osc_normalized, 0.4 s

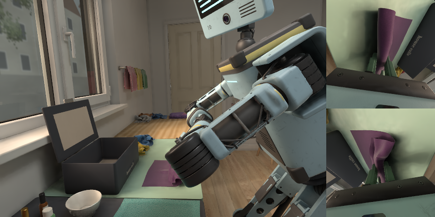R 389 -42 33, 62 26 -74, -77 -1 -64, 19. L 389 21 31, 63 -17 -76, 77 -1 64, 21. Base. Camera 332 792 389, 13 -98 -14, -99 -13 -5

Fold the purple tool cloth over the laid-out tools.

[0.046, 0.001, 0.017, 0.010, -0.006, -0.009, 0.72, 0.035, -0.003, 0.021, 0.000, 0.000, 0.000, 0.69, 0.000, 0.000, 0.000]
